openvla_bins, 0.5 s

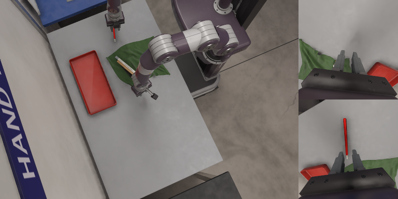R -190 -397 1515, -10 25 96, 96 -23 16, 27. L -36 -42 1433, 2 22 98, -79 60 -12, 24. Base. Camera 1462, -1 -22 -98

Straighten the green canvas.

121 180 117 134 138 101 65 103 105 147 127 119 93 66 128 128 128
